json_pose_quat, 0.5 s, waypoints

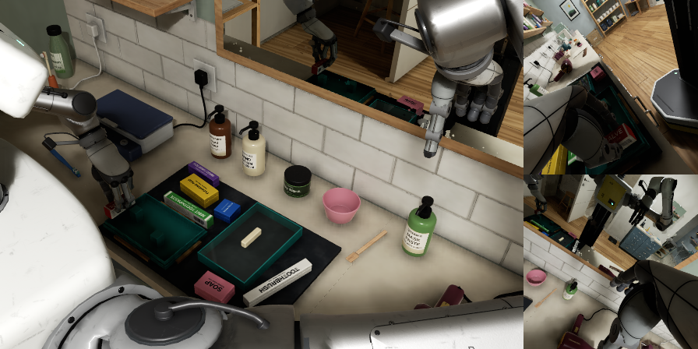R 614 -217 520, 0 0 -100, 100 0 0, 104, tips 9 -10 133, 25 112 135, 7 113 135, -11 113 131. L 423 432 84, 0 0 -100, -5 100 0, 19, tips 15 -32 134, 26 -67 135, 7 -67 136, -11 -47 60. Base. Camera -30 -447 963, 56 51 -65, 68 -73 1
{"right": {"position": [0.614, -0.217, 0.520], "rotation": [0.000, -0.707, -0.707, 0.001], "gripper": 0.104, "thumb": [0.009, -0.010, 0.133], "index": [0.025, 0.112, 0.135], "middle": [0.007, 0.113, 0.135], "ring": [-0.011, 0.113, 0.131]}, "left": {"position": [0.423, 0.432, 0.084], "rotation": [0.000, -0.024, 1.000, -0.002], "gripper": 0.019, "thumb": [0.015, -0.032, 0.134], "index": [0.026, -0.067, 0.135], "middle": [0.007, -0.067, 0.136], "ring": [-0.011, -0.047, 0.060]}, "base": [0.000, 0.000, 0.000]}

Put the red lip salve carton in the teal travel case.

{"left": {"position": [0.422, 0.430, 0.069], "gripper": 0.004, "thumb": [0.017, -0.047, 0.130], "index": [0.025, -0.060, 0.133], "middle": [0.006, -0.058, 0.132]}}
